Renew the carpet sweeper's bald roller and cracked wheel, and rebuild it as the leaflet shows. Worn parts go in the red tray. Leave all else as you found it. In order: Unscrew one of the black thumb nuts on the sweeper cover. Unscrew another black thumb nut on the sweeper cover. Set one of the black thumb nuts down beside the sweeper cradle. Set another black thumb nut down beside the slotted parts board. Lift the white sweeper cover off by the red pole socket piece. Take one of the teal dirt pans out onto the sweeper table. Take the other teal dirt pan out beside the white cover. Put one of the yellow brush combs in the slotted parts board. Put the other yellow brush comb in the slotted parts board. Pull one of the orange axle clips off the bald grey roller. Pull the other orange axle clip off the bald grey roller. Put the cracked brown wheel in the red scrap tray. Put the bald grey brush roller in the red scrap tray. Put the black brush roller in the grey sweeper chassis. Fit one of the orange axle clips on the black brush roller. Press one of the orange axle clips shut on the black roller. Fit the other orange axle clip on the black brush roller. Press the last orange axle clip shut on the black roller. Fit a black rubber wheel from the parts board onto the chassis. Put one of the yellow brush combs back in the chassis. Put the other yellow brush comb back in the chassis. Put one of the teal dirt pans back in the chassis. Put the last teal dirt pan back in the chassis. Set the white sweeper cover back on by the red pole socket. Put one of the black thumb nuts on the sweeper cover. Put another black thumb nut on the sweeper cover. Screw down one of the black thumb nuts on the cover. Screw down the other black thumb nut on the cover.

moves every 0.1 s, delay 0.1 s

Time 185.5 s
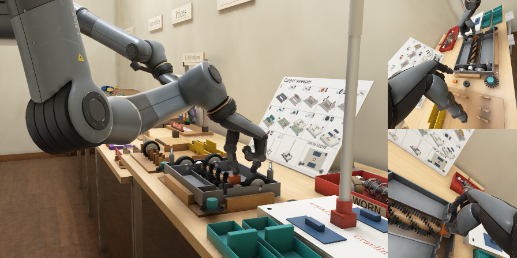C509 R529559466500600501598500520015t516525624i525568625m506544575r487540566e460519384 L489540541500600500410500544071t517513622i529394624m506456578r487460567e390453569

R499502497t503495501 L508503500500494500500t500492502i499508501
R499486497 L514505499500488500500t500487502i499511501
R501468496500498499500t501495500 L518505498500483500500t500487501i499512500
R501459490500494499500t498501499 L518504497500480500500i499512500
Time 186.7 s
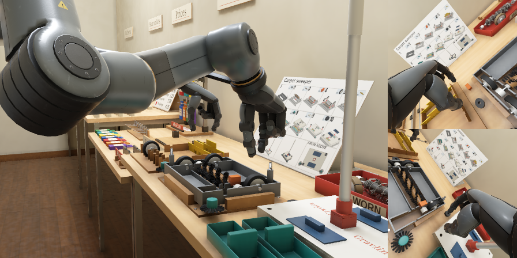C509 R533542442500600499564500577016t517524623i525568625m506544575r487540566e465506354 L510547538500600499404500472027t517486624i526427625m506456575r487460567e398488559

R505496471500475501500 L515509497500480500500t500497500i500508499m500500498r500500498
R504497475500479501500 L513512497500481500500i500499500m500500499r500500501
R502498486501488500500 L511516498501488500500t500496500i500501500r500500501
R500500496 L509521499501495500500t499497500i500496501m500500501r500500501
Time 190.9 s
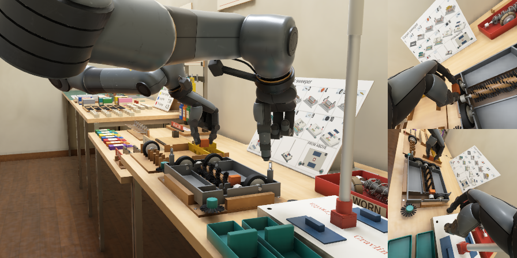C509 R535541430500600500534500594016t517524623i525568625m506544575r487540566e470490340 L507553510500600500415500447009t516471624i525437625m506455564r487458557e406508541

L500515499
L500507500
R500500500
hold
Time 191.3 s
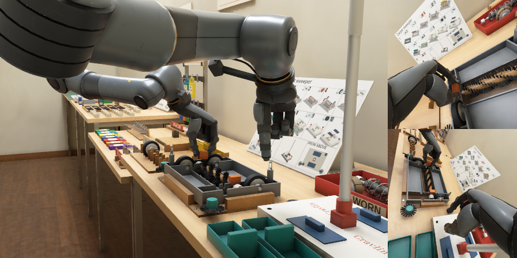C509 R535541430500600500534500594016t517524623i525568625m506544575r487540566e470490340 L507559509500600499415500447009t516471624i525437625m506455564r487458557e406508541

hold
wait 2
L500501500500499500500
L499504500500497500500
L498505500500495500500
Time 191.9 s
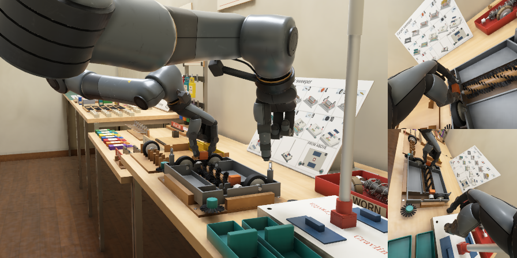C509 R535541430500600500534500594016t517524623i525568625m506544575r487540566e470491340 L507560510500600499416500445009t516471624i525437625m506455564r487458557e406508541

L498504499500496500500
L499503500
L500502500
L500502500
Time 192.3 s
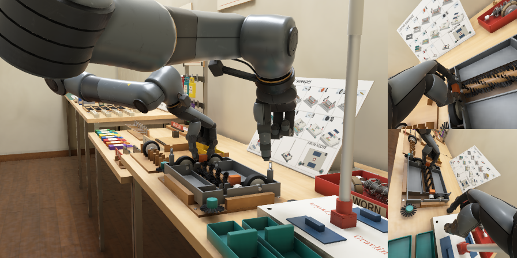C509 R535541430500600500534500594016t517524623i525568625m506544575r487540566e470491340 L506561510500600499418500442009t516471624i525437625m506455564r487458557e406509539

L500502500
L500502499
L500501500
L500500501
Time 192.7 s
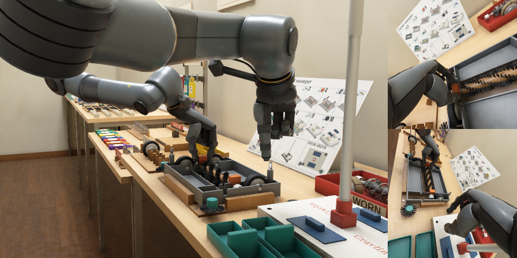C509 R535541430500600500534500594016t517524623i525568625m506544575r487540566e470491340 L506562509500600499418500442009t516471624i525437625m506455564r487458557e406509539

hold
L500501500
L500502500
L500503499
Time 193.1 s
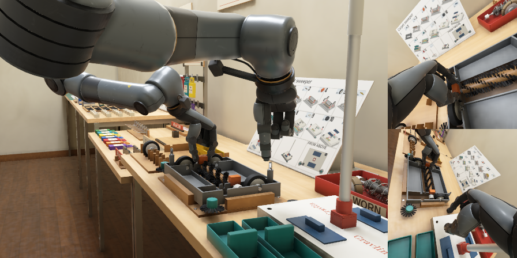C509 R535541430500600500534500594016t517524623i525568625m506544575r487540566e470491340 L506562510500600499418500442009t516471624i525437625m506455564r487458557e406509539

hold
L500501500
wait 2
L500500500500499500500t502491498i499508498
Lt501497499i500502499
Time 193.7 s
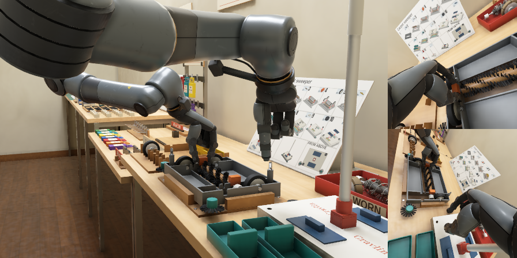C509 R535541430500600500534500594016t517524623i525568625m506544575r487540566e470491340 L506563509500600499419500442009t516471624i525437625m506455564r487458557e406510539

Lt500501500i500499500
Lt500502500i500499500
Lt500502500i500499500
L500499500t500502500i500498500
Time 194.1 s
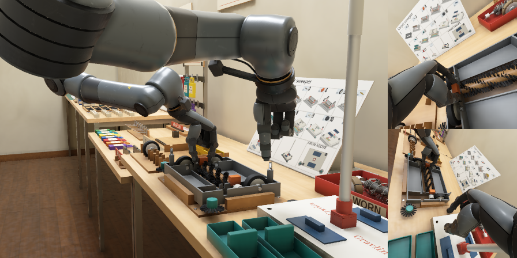C509 R535541430500600500534500594016t517524623i525568625m506544575r487540566e470491340 L506563509500600499419500442012t516473624i525435625m506455564r487458557e406510539

L499492500t500503500i500497500
L500485501m500500501r500500501
L506486503500502500500i500498500m500501505r500501505
L511492505500504500500t501500500m500500506r500502506
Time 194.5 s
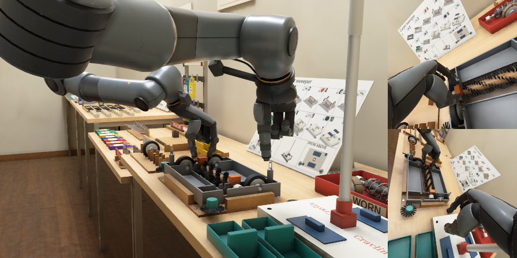C509 R535541430500600500534500594016t517524623i525568625m506544575r487540566e470491340 L507558510500600499418500442016t516476624i525432625m506455565r487458558e406509539

L513498505500504500500t501500500m500500506r500502506
L512502506501504500500m500500506r500501505e509495505
L507505503m500501505r500500504e506497504
L502507501
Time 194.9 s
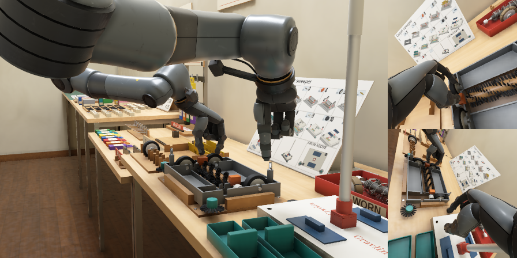C509 R535541430500600500534500594016t517524623i525568625m506544575r487540566e470490340 L512559512500600500415500447016t517476624i525432625m506456573r487460565e410508541

L500508500m500500502
L499510500
L499513501
L499515501
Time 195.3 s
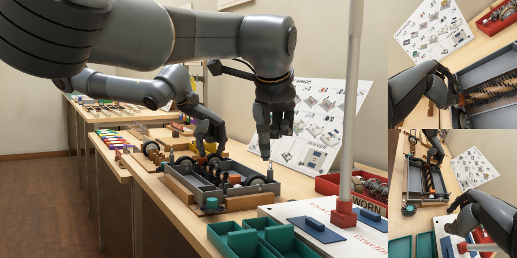C509 R535540430500600500534499594016t517524623i525568625m506544575r487540566e470490340 L512559512501600500415500447016t516476623i525432625m506456575r487460566e410508541

hold
Lt502499501
hold
L498515502t503499501
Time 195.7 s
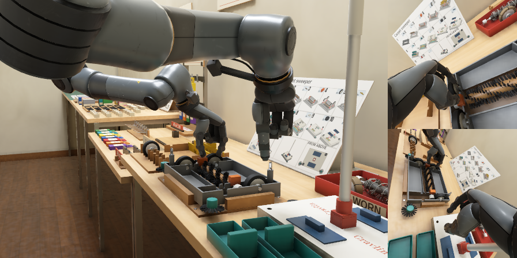C509 R535540430500600500534499594016t517524623i525568625m506544575r487540566e470491340 L512560512500600499415500447016t515476623i525432625m506456575r487460566e410508541

L498514502
L498506501
L498495501t503499501
L500479501
L500466501t500501500e502494507
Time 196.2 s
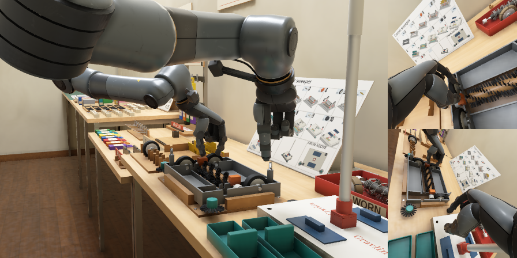C509 R535541430500600500534500594016t517524623i525568625m506544575r487540566e470491340 L512556512499600499415499447015t518475624i525432625m506456575r487460566e410508541

L499468499e504493507
L499477499t499501500
L500487500t499500500
hold
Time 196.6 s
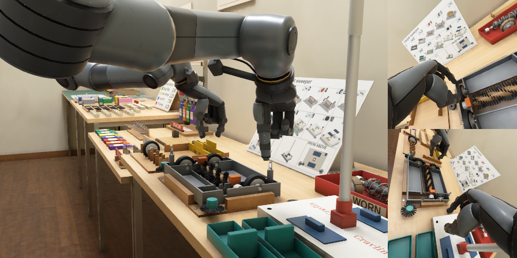C509 R535540430500600500534500594016t517524623i525568625m506544575r487540566e470490340 L512545512500600500415500447016t517476624i525432625m506456575r487460566e411506543

hold
hold
hold
Lt500504500i501494501m500500504
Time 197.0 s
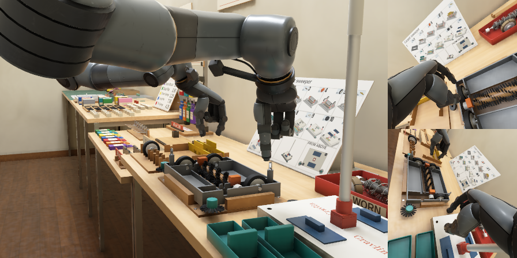C509 R535541430500600500534500594016t517524623i525568625m506544575r487540566e470490340 L512545512500600500415500447016t517476624i525432625m506456575r487460566e411506543

Lt499515501i502482502m500495522
Lt500528500i503470500m500472542
Lt500531498i503471498m500448543
Lt500523497i502480497m500445527
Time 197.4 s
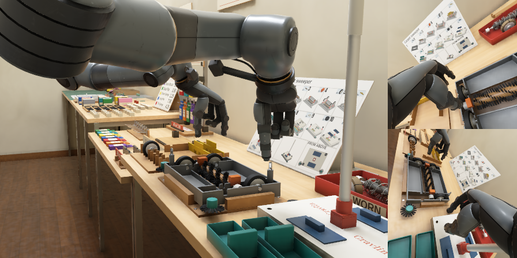C509 R535541430500600500534500594016t517524623i525568625m506544575r487540566e470490340 L512545512500600500415500447066t517501625i528403626m506432617r487460566e411506543

Lm500464507
Li500497499m500482500
hold
L499500502500502500500t501498501i500502501m500504500
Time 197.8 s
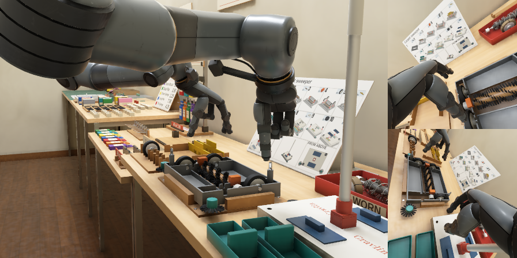C509 R535541430500600500534500594016t517524623i525568625m506544575r487540566e470490340 L512545512500600500415500447096t516512622i529395624m506394625r487460566e411506543

L491500511500510500500t500493502i499509501m500512500
L483500520500519500500t500489502i499511501m500512500
L477500527500524500500t500487501i499511500m500512500
L475500529499527500500i499510500m500512500
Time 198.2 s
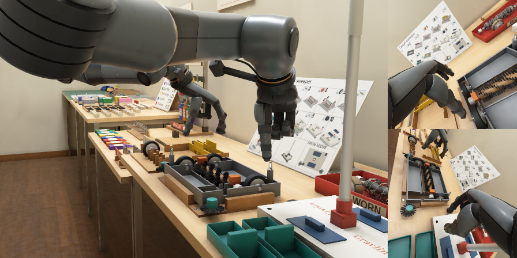C509 R535541430500600500534500594016t517524623i525568625m506544575r487540566e470490340 L507545518500600500407500464083t517505624i528405625m506406625r487460566e405501549

L475500529499528500500t500495499i499511500m500512500e467449532
L475500528500528500500t500495499i499511500m500512500e473442530
L475500528500527500500t500492500i499510500m500512500
L475501527499527500500t500490500i499511500m500511500
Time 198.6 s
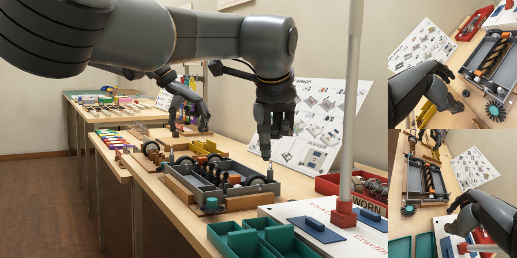C509 R535541430500600500534500594016t517524623i525568625m506544575r487540566e470491340 L494545532500600501401500510056t517494624i527420625m506422625r487460566e388474565

L476501527499526501500t500491500i499510500m500505500
L478500527499525501500t500492500i499506500m500504500
L480500526499522500500t500490500i500503500
L482500523500519500500t500499499i500503499
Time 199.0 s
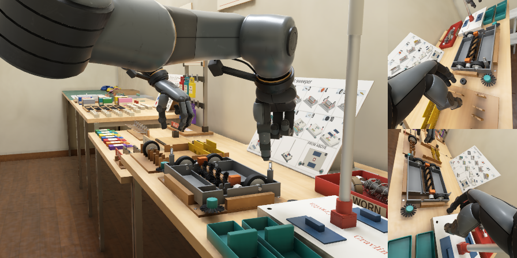C509 R535541430500600500534500594016t517524623i525568625m506544575r487540566e470490340 L486545542500600500409500542039t517484624i526429625m506429625r487460566e389454569

L483500520500518501500t500499500i500501500
L480500522500522501500t500496500
L477500525499526501500t500494499i500502499m500502499
L477500527498528501500t500498500i500500499m500500499
